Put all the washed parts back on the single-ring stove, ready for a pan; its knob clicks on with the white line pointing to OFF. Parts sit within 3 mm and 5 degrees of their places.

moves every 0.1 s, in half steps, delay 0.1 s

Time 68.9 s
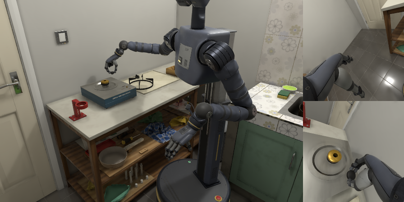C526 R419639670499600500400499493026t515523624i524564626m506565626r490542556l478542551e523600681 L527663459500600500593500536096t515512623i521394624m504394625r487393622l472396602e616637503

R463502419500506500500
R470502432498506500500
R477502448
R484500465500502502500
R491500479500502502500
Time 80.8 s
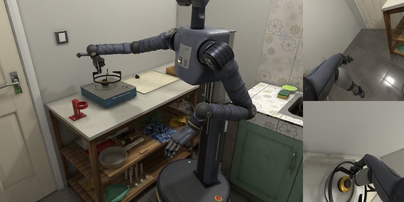C526 R399632651512599507494494600000t515539624i524551626m506552625r490542556l478542551e471589656 L527663459500600500593500536096t515512623i521394624m504394625r487393622l472396602e616637504

R485514491502510500500
R494504496
hold
R500498500500500500500
hold
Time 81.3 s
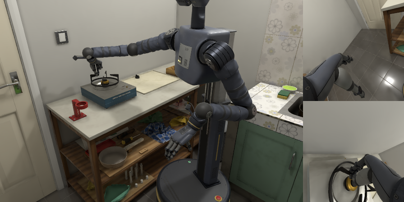C526 R396635650512599507501493600000t515539624i524551626m507552625r490543556l478542551e466591649 L527663459500600500593500536096t515512623i521394624m504394625r487393622l472396602e616636504

hold
R500506498502502498500
R500514500504506498500
R498518500506508496500
R498520500506506496500
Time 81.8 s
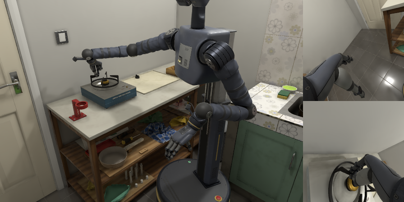C526 R396638650513599509504491600000t515539624i524551626m507552625r490543556l478542551e465592647 L527663459500600500593500536096t515512623i521394624m504394625r487393622l472396602e616636504

R498516500504504498500
R500510500
hold
hold
hold
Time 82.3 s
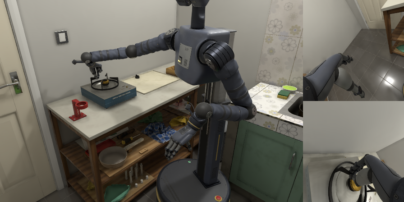C526 R395641650514598511506488599000t515539624i524551626m507552625r490543556l478542551e464593644 L527663459500600500593500536096t515512623i521394624m504394625r487393622l472396602e616636504

hold
hold
hold
R502498500
hold
hold
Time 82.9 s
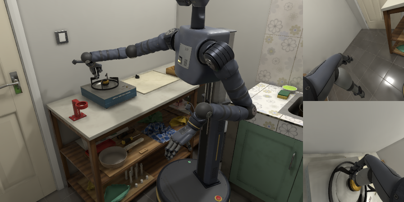C526 R395641650514598511506488599000t515539624i524551626m507552625r490543556l478542551e464593644 L527663459500600500593500536096t515512623i521394624m504394625r487393622l472396602e616636504

R502500500
R502504500502500498500
hold
R502500498
hold
hold
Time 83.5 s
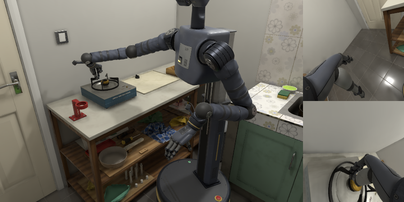C526 R396642650514598512506487599000t515539624i524551626m507552625r490543556l478542551e464594644 L527663459500600500593500536096t515512623i521394624m504394625r487393622l472396602e616636504

R500500500t506539478i494480489m498479486
Rt501515495i498493497m499492496
Rt500499500i500501500m500501500
Rt500498500i500502500m500502500
Rt500498500i500503500m500503500
R500498500t500497500i500504500m500504500
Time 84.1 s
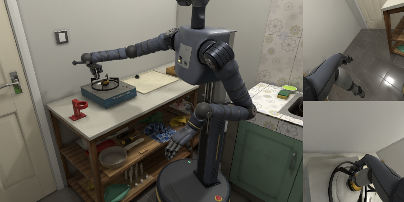C526 R396642650515598511506488599003t514536624i524553626m506555626r490543556l478542551e464594644 L527663459500600500593500536096t515512623i521394624m504394625r487393622l472396602e616636504

R502480500t501489500i499513500m500512500r500498504l500499502
R506460506500500502500t501484500i500519500m500517500l500498505e503478522
R520452529498506506500t500488500i500515500r500498507l500499504e515454553
R540454555497512510500r500500504e533440580
R557468572497516512500r500500502l501500502
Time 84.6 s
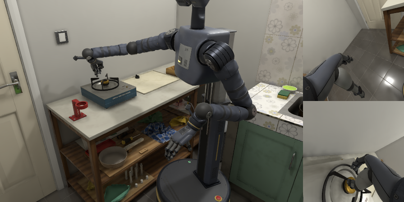C526 R398634654512599511509488599036t515521624i524572626m506572626r490541562l478540555e465589649 L527663458500600500593500536096t515512623i521394624m504394625r487393622l472396602e616637504

R565486580497518514500r500500502l500500502
R567496585497520516500l500500502
R567498585499520516500r500500502l500500502
R567498583499520514500r500500502
R565498582499520514500
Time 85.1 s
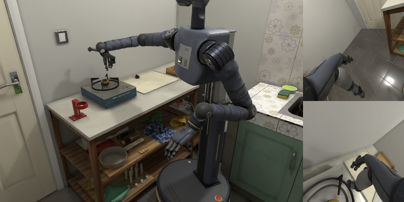C526 R418631678498600508530493595038t515520624i524573626m506573626r490541565l478540559e487577675 L527663459500600500593500536096t515512623i521394624m504394625r487393622l472396602e616637503

R565498584501518514500l501499501
R567500585501518514500
R565510582501520512500
R563520580501520510500
R559534576502518506500
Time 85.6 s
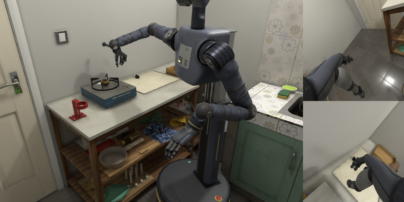C526 R433633699487599510546496589038t515520624i524573626m506573626r490541566l479539560e502563683 L527663459500600500593500536096t515512623i521394624m504394625r487393622l472396602e616637503

R557546574500518502500
R555552574500518500500e516496505
R553552574500516498500e508502503
R553550572500516498500
R555552572502518498500
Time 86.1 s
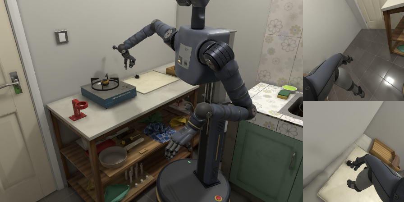C526 R451647722488598513561497579038t515520624i524573626m506573626r490541566l479539560e508558685 L527663459500600500593500536096t515512623i521394624m504394625r487393622l472396602e616637504

R552550568500516500500
R550546563500516500500
R542538555500514500500
R533532542500510500500
R522520530502506500500
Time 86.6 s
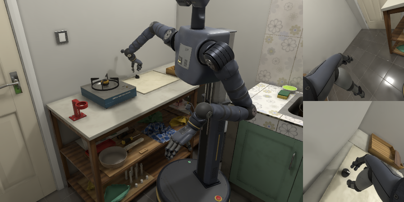C526 R462659737490598514571497571038t515520624i524573626m506573626r490541566l479539560e505561685 L527663459500600500593500536096t515512623i521394624m504394625r487393622l472396602e616637503

R513512517502504500500
R507506509
hold
hold
hold
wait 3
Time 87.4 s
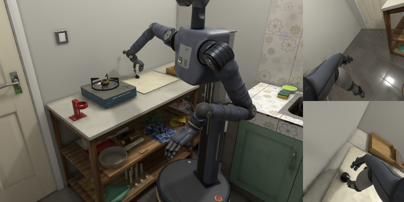C526 R465661740490598515573497569038t515520624i524573626m506573626r490541566l479539560e504563684 L527663459500600500593500536096t515512623i521394624m504394625r487393622l472396602e616637503

R498500498
hold
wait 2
R500512502t500505500i500494499m500494499
R498524504
R496528504t500505500i500495500m500494500
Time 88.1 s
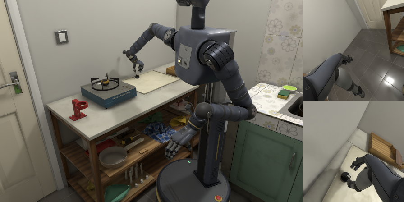C526 R465663740490598515573497569032t515523624i524570625m506570625r490541566l479539560e503565684 L527663459500600500593500536096t515512623i521394624m504394625r487393622l472396602e616637503

R496526504t500504500i500496500m500495500
R498524504t500504500i500496500m500495500
R500520504t500504500i500496500m500495500
R498516502t500504500i500496500m500495500
R498512502t500504500i500496500m500495500
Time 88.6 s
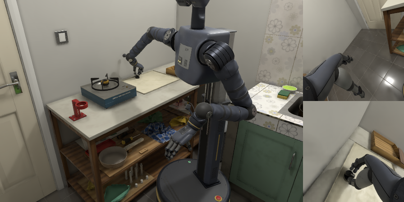C526 R464669741490598515573497569020t515528624i524564625m506563625r490541566l479539560e500570683 L527663459500600500593500536096t515512623i521394624m504394625r487393622l472396602e616637503

R500508502t500504500i500496500m500495500
Rt500504500i500496500m500495500
Rt500502500i500496500m500495500
Rt500499500i500495500m500501500
Ri500495500m500501499
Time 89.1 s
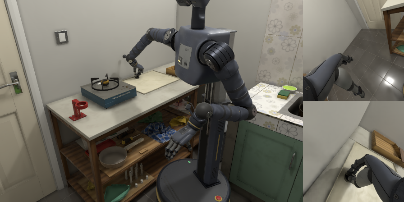C526 R464671742490598515573497569010t515532625i524558625m506556626r490541566l479539560e500572682 L527663459500600500593500536096t515512623i521394624m504394625r487393622l472396602e616637503

Rt500506499i500499500m500497499
Rt501513497i499499499m500494498r500500498l500500498
Rt502518495i498496498m499491497r500500497l500500497
Rt502518494i498493497l501500497
Rt501517494i499492497m499491496r500500497l501501497
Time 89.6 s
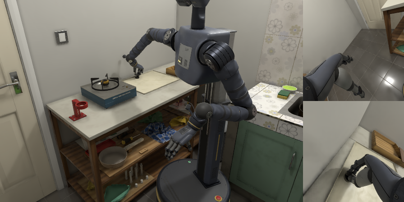C526 R464671742490598515573497569007t515534625i523557626m506555625r490540564l479539557e500572682 L527663459500600500593500536096t515512623i521394624m504394625r487393622l472396602e616637503

Ri499492497r500500497
Rr500500497l500500498
R500500498r500500497l500500498
R499488492500494500500
R499474486500486500500r500501497l500501498
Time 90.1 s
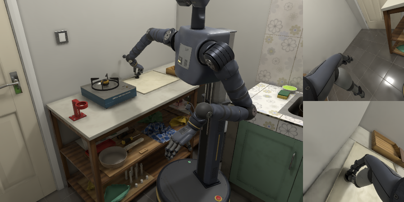C526 R464671741490598515572497569007t515534624i524556625m506555625r491540559l479540554e500570683 L527663459500600500593500536096t515512623i521394624m504394625r487393622l472396602e616637503

R500468476500478500500
R498472466500470500500
R495478460500466500500r499501499l500501499
R495482460498464500500
R495486458498462500500
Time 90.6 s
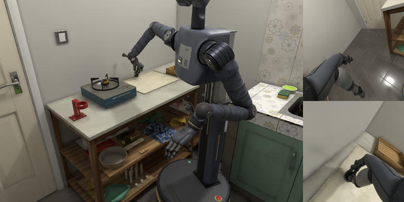C526 R463664734487598513555496583007t515534624i524556625m506555625r490541557l479541552e506560685 L527663459500600500593500536096t515512623i521394624m504394625r487393622l472396602e616637503

R497488458500462500500r500501499
R497488458500462500500
R497486458500464500500
R497488458500464500500e524476502
R495488458498462500500
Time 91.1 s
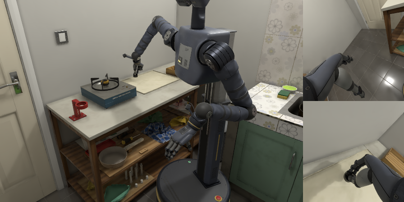C526 R461660721484598507519496598007t515534624i524556625m506555625r490543556l478541551e513549685 L527663459500600500593500536096t515512623i521394624m504394625r487393622l472396602e616637503

R495488460498462500500
R497488460500462500500
R497488458500464500500
R495486458500464500500
R495486460500462502500
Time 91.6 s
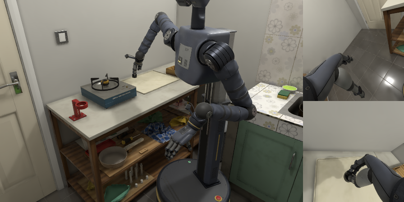C526 R460657709483598500483497599007t515534624i524556625m506555625r490543556l478541551e517543685 L527663459500600500593500536096t515512623i521394624m504394625r487393622l472396602e616637503

R495488460500462502500
R497488458498462500500
R495486458498464500500
R495488458500464500500
R495488458500462500500
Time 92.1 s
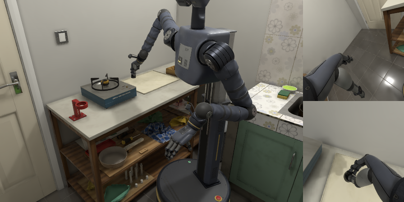C526 R458653697483598494450497586007t515534624i524556625m506555625r490543556l478541551e522539684 L527663459500600500593500536096t515512623i521394624m504394625r487393622l472396602e616637503

R495488460500462500500
R495488460500462500500
R495486458500462500500
R495486456498464500500
R495488458498464500500
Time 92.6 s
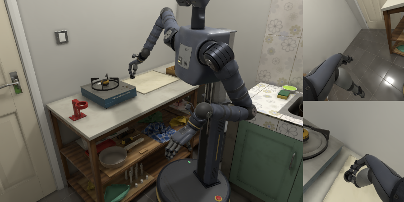C526 R457650687486599489424497565007t515534624i524556625m506555625r490543556l478541551e526537684 L527663459500600500593500536096t515512623i521394624m504394625r487393622l472396602e616637503

R495488460500462500500
R495488460500462502500
R493486457498462502500
R493486457498464500500
R493486457500464500500
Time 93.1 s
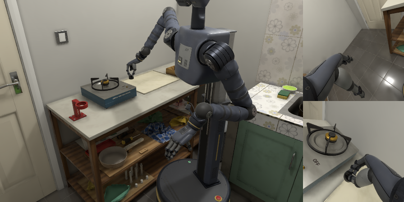C526 R456646674491598484405497531007t515534624i524556625m506555625r490543556l478541551e530537684 L527663459500600500593500536096t515512623i521394624m504394625r487393622l472396602e616637503

R495488458500462500500
R495488458500462500500
R493488457500464500500
R493488457498464500500
R493486457498462500500t500516495i498492497m499492497
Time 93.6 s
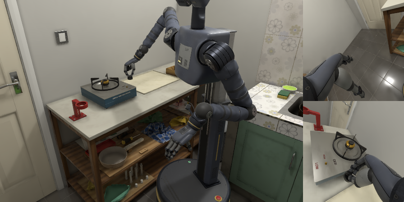C526 R454643663497599483400497500007t515534624i524556625m506555625r490543556l478541551e530537684 L527663459500600500593500536096t515512623i521394624m504394625r487393622l472396602e616637503

R495486458500462500500
R495488458500462500500
R493488455500462500500e492512505
R493488455500464500500e490514505
R495486458498464500500e486510503
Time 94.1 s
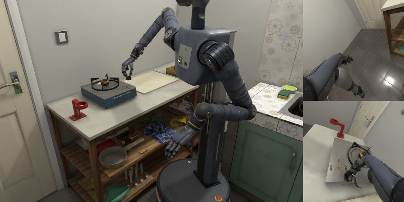C526 R453640651503598483407497464007t515534625i523556625m506555626r490543556l478541551e528538684 L527663459500600500593500536096t515512623i521394624m504394625r487393622l472396602e616637503

R495488458498464500500
R495488460500466500500
R494490468500472500500
R496492474498478500500
R497494482498484500500
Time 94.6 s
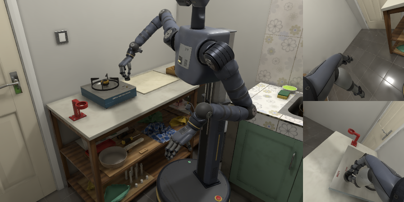C526 R451636640509598485424497435007t515534625i523556625m506555626r490543556l478541551e522541685 L527663459500600500593500536096t515512623i521394624m504394625r487393622l472396602e616637504

R499496488500490500500
hold
R500500498500498500500
hold
hold
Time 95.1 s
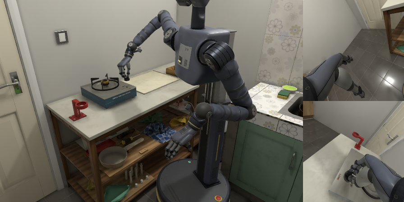C526 R451636638510598485429497430007t515534625i523556625m506555626r490543556l478541551e521542685 L527663459500600500593500536096t515512623i521394624m504394625r487393622l472396602e616637504

hold
R500514500500500504500
R498528498502500506500
R498538498502498506500
R498542498502498506500
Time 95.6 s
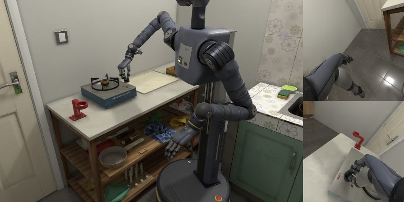C526 R451640638507599486429495430007t515534625i523556625m506555626r490543556l478541551e520544685 L527663459500600500593500536096t515512623i521394624m504394625r487393622l472396602e616637504

R498536498500498506500
R500528498500498504500
R500518500
R500512500
hold
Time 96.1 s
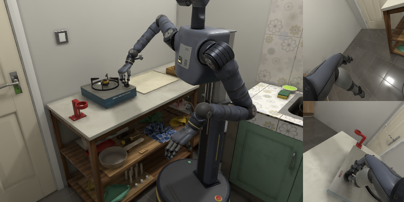C526 R450648637504599486430493428007t515534625i523556625m506555626r490543556l478541551e517550686 L527663459500600500593500536096t515512623i521394624m504394625r487393622l472396602e616637504

hold
R500500500
hold
hold
R500500500498500502500
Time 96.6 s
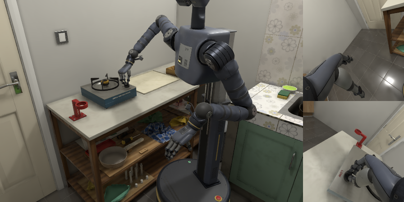C526 R450649637504599486430493429007t515534625i523556625m506555626r490543556l478541551e517550686 L527663459500600500593500536096t515512623i521394624m504394625r487393622l472396602e616637504

R502504500496500504500
R502510502
R502514502
R500516500
R500520500
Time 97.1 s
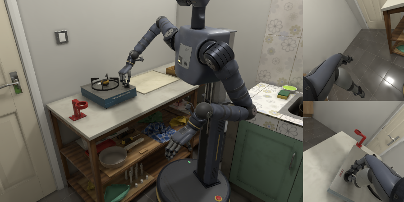C526 R450650638502599484430490429007t515534625i523556625m506555626r490543556l478541551e518552687 L527663459500600500593500536096t515512623i521394624m504394625r487393622l472396602e616637504

R500524500
R500528500t502517494i499493497m500491495
hold
R500528498498500498500
R500528498
hold
